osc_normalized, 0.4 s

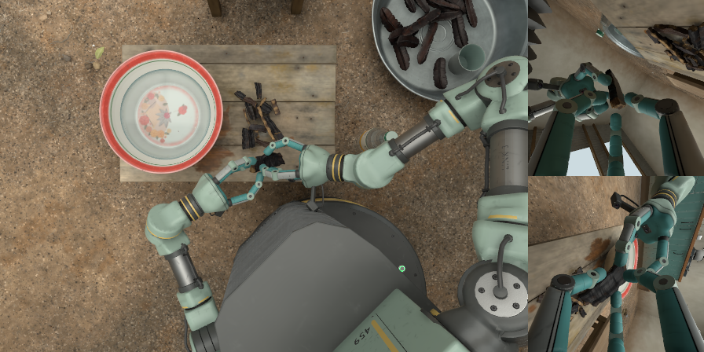R 394 -138 434, 66 58 -47, 64 -13 75, 32, tips 0 -25 147, 18 10 145, -23 14 147. L 415 -104 434, -20 -96 -18, 52 5 -85, 31, tips 0 23 147, 21 -12 147, -21 -12 147. Camera 400 -116 1358, -2 1 -100, -71 -71 1

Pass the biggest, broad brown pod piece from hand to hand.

[0.000, 0.000, 0.000, 0.000, 0.000, 0.000, 0.76, 0.000, 0.000, 0.000, 0.000, 0.000, 0.000, 0.000, 0.000, 0.000, 0.002, -0.011, 0.001, 0.000, 0.000, 0.000, 0.78, 0.000, -0.017, 0.000, -0.001, -0.008, 0.001, 0.029, 0.014, 0.001]
